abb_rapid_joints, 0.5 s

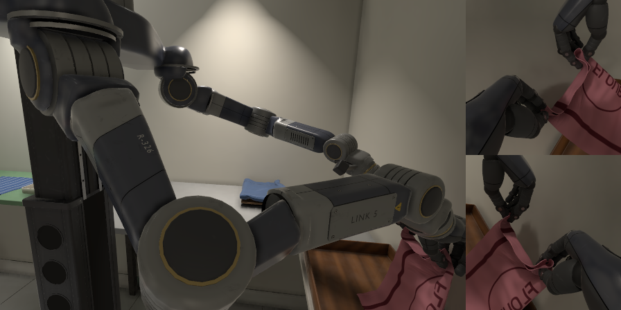R joints 31 57 -72 67 55 -38 -3, 673 -83 977, 25 16 -96, 81 51 29, 0, tips 12 49 120, 20 58 126, 4 58 126, -13 50 122, -27 52 109. L joints 27 71 -92 65 61 -27 14, 676 47 978, 24 -16 -96, -80 53 -29, 0, tips 14 -51 120, 17 -59 126, 4 -50 122, -13 -51 121, -28 -52 109. Torso joints 667. Base. Camera 345 -550 1259, -12 97 -21, 99 13 2
T_ROB_R: MoveAbsJ [30.6,57.4,-71.8,67.3,55.4,-37.9,-2.7], vmax, fine, tool0;
T_ROB_R: g_MoveTo 0.0;
T_ROB_R: Set_thumb [12.3,49.2,119.8];
T_ROB_R: Set_index [20.2,58.3,126.0];
T_ROB_R: Set_middle [3.9,58.0,126.3];
T_ROB_R: Set_ring [-12.7,49.9,121.6];
T_ROB_R: Set_little [-27.2,52.2,109.4];
T_ROB_L: MoveAbsJ [27.0,70.8,-91.9,64.9,61.5,-26.9,13.9], vmax, fine, tool0;
T_ROB_L: g_MoveTo 0.0;
T_ROB_L: Set_thumb [14.1,-50.9,119.7];
T_ROB_L: Set_index [17.3,-59.5,126.0];
T_ROB_L: Set_middle [4.2,-49.9,122.1];
T_ROB_L: Set_ring [-12.7,-50.8,121.4];
T_ROB_L: Set_little [-27.8,-52.3,109.3];
Set_torso [667.3];
Set_base [0.0,0.0,0.0];

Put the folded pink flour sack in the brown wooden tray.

T_ROB_R: MoveAbsJ [27.5,56.2,-71.2,59.9,58.8,-33.3,-8.5], vmax, fine, tool0;
T_ROB_R: Set_thumb [20.1,72.7,105.6];
T_ROB_R: Set_index [19.9,36.1,116.2];
T_ROB_R: Set_middle [4.7,46.1,119.9];
T_ROB_R: Set_ring [-12.7,49.8,121.6];
T_ROB_R: Set_little [-27.1,52.1,109.4];
T_ROB_L: MoveAbsJ [23.8,68.0,-92.0,57.5,66.0,-22.9,7.0], vmax, fine, tool0;
T_ROB_L: Set_thumb [19.8,-73.0,106.0];
T_ROB_L: Set_index [19.7,-36.4,116.1];
T_ROB_L: Set_middle [5.1,-46.9,120.1];
T_ROB_L: Set_little [-27.7,-52.3,109.3];
Set_base [0.1,0.2,0.0];
